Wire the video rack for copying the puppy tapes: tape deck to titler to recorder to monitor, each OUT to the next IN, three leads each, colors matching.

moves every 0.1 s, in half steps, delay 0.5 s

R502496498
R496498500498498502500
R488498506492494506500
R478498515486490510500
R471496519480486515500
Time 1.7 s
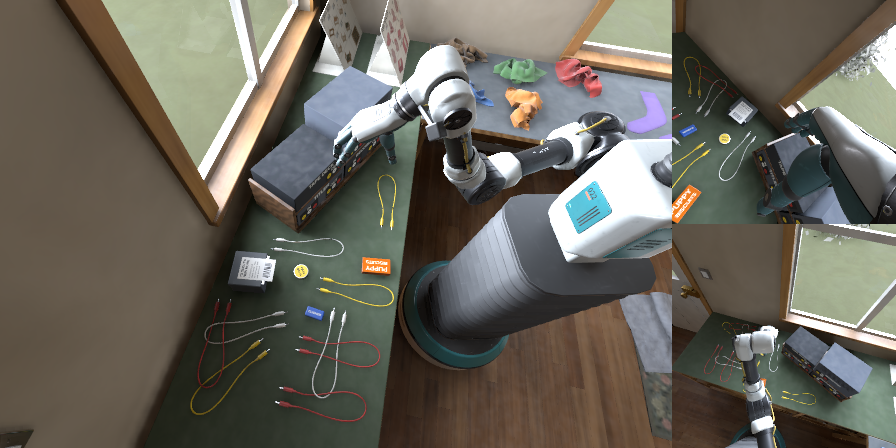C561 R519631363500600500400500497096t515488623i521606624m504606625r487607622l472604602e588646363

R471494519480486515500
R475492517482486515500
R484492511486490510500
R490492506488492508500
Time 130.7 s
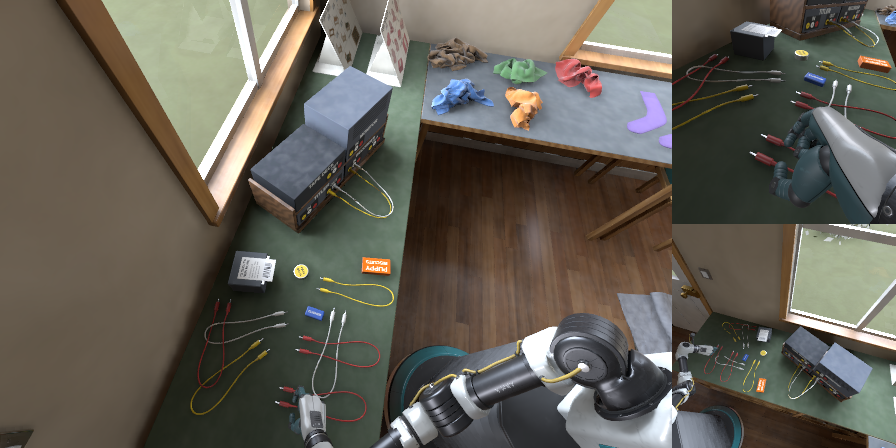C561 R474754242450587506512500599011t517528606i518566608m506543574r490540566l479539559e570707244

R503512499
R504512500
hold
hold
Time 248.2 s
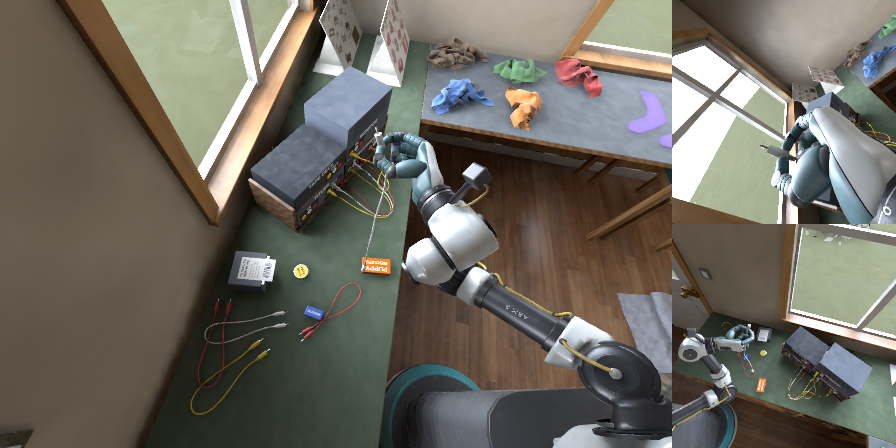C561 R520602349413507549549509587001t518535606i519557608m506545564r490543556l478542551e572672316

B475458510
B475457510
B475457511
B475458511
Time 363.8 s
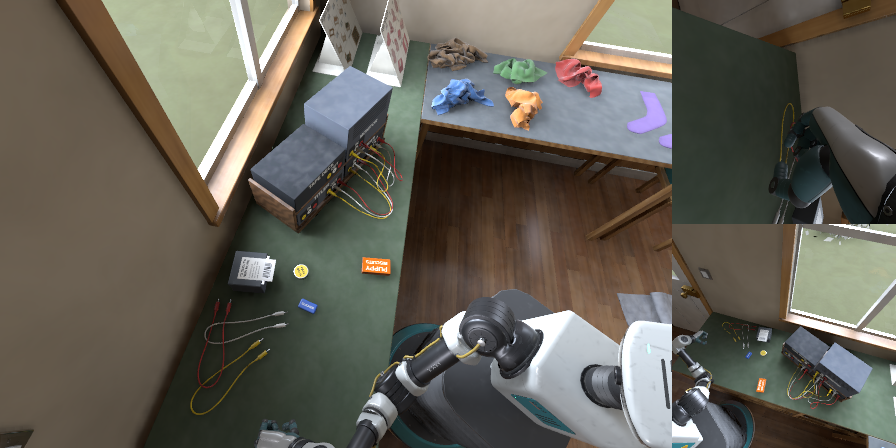C561 R466736234488583555405506470011t518528606i518566608m506543574r490540566l479539560e548738254

R421494599501512504500
R429492603499514504500
R434490607497514505500
R442488612497514503500
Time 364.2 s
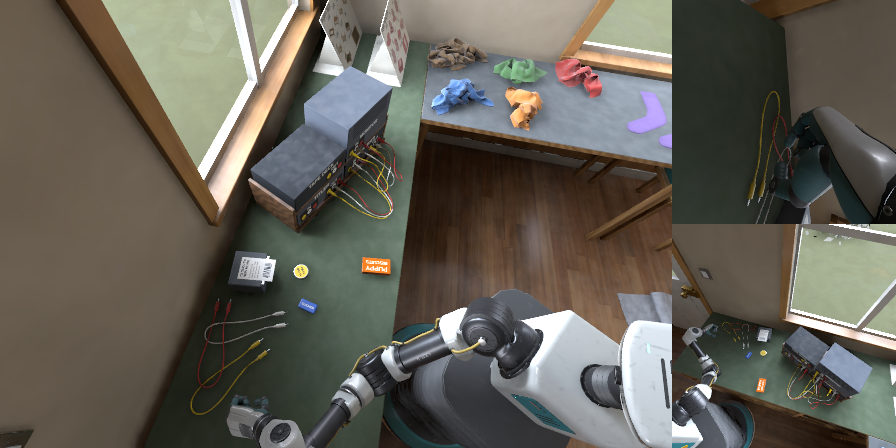C561 R447738249489579560403506475011t518528606i518566608m506543574r490540566l479539560e535732264

R447486614497516503500
R451488617495518505500
R457494616493518506500
R469508600495516505500
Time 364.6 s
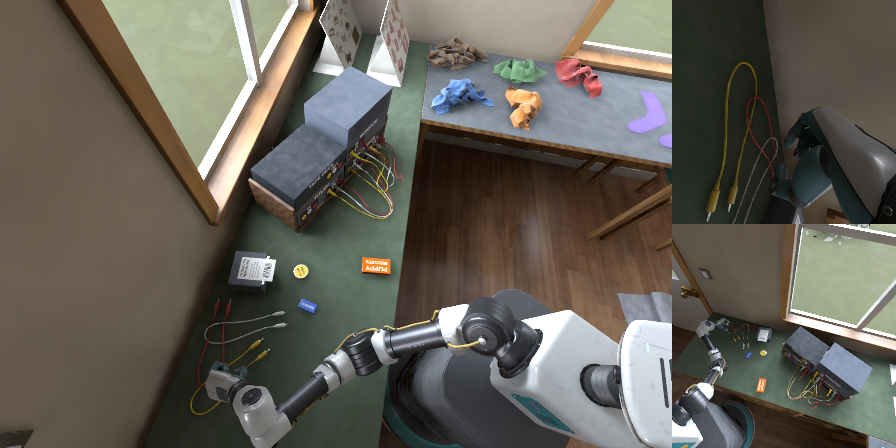C561 R431738268493579561402505483011t518528606i518566608m506543574r490540566l479539560e525726276

R480522576497512505500
R491534542
R499532519499502502500
R503520503
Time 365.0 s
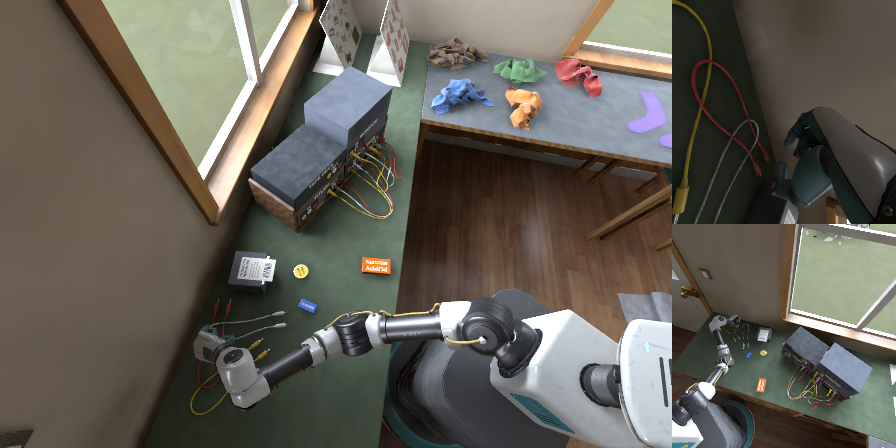C561 R421736290498580560400502494011t518528606i518566608m506543574r490540566l479539560e519718287

hold
R504496499
hold
hold
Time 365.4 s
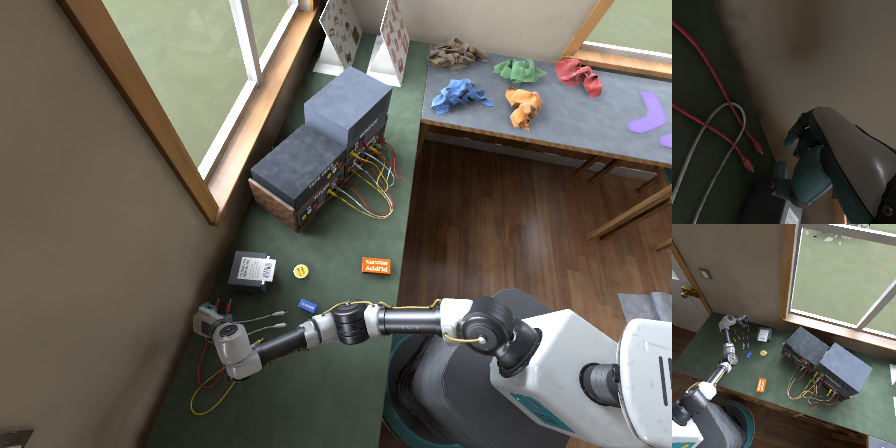C561 R417741303501582558400500501011t518528606i518566608m506543574r490540566l479539560e517715293

hold
hold
R504494501
hold
hold
R504494501
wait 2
R507518525500504500500t500502499i500498499
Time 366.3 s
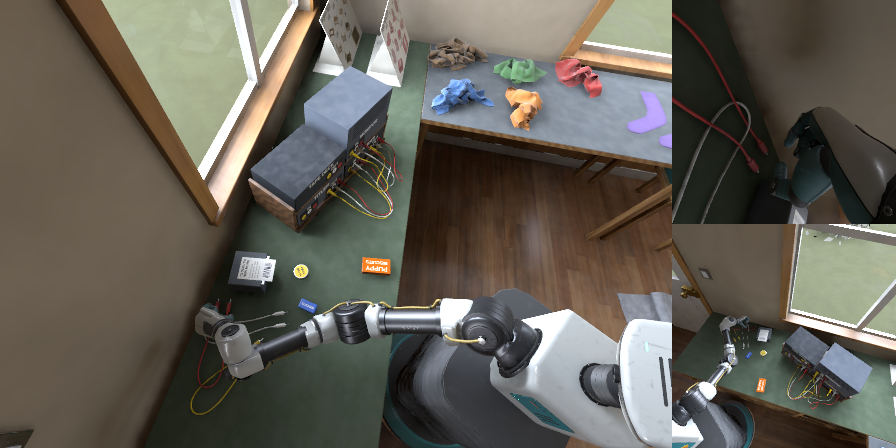C561 R417743303500582557400500501011t518528606i518566608m506543574r490540566l479539560e518715294

R508540550500508500500t500505498i500495498m500500498r500500498l500501498
R508554560500510500500t500502499i500498499m500501500r500501500l500501500
R508552550500510500500t501505499i501495499m500500498r500500498l500500498
R507546533500510500500t500498501i500501501m500500501r500500501l500500501
R505544519500508500500
R502536508501506502500i499503501m500500502
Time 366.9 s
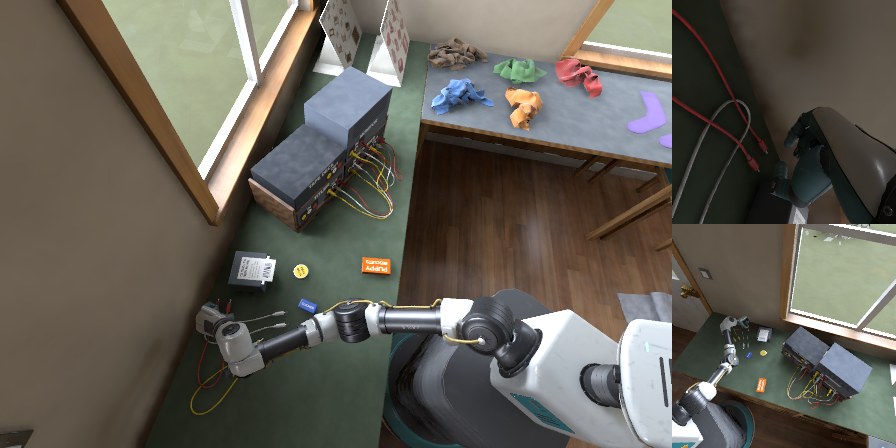C561 R417745306501582558400500502010t518529606i518565607m506543574r490540566l479539560e518716295

R503532503t500499501
R504522499
R504514501
R504508501
